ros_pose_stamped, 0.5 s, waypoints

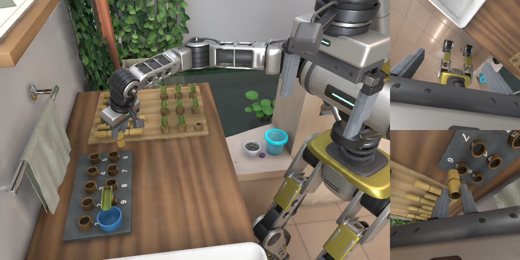R 553 -425 135, 12 -31 -94, 92 38 -1, 23. L 389 109 480, 0 0 -100, 0 -100 0, 110. Base. Camera 737 333 748, -40 -66 -64, -85 53 -2
right_pose: {position: {x: 0.5530, y: -0.4251, z: 0.1351}, orientation: {x: 0.547, y: 0.819, z: -0.098, w: 0.140}}
right_gripper: {position: 0.0225}
left_pose: {position: {x: 0.3887, y: 0.1093, z: 0.4803}, orientation: {x: -1.000, y: -0.001, z: -0.001, w: 0.000}}
left_gripper: {position: 0.1100}
base: {forward: 0.0000, left: 0.0000, turn_left: 0.000}

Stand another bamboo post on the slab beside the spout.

right_pose: {position: {x: 0.6223, y: -0.3377, z: 0.1249}, orientation: {x: 0.402, y: 0.899, z: -0.070, w: 0.158}}
right_gripper: {position: 0.0103}
